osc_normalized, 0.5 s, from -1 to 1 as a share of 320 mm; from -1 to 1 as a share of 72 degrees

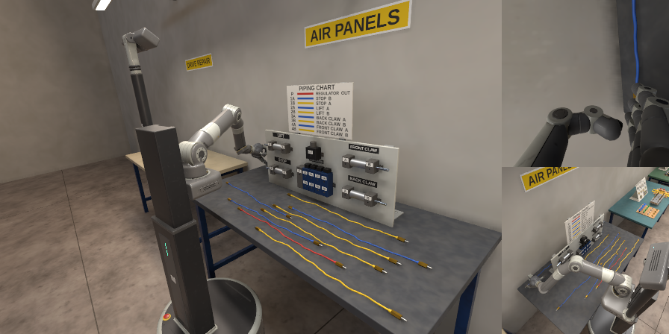R 880 263 143, 94 -11 -33, -29 29 -91, 38, tips 0 29 121, 30 90 178, 0 90 178, -30 90 178. Base. Camera -581 -1128 701, 63 71 -31, 72 -69 -10

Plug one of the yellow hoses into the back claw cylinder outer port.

[0.020, -0.004, -0.004, -0.002, -0.002, 0.000, 0.50, 0.000, 0.000, 0.000, 0.000, 0.000, 0.000, 0.000, 0.000, 0.000, 0.000, 0.000, 0.000, 0.000, 0.000, 0.000]
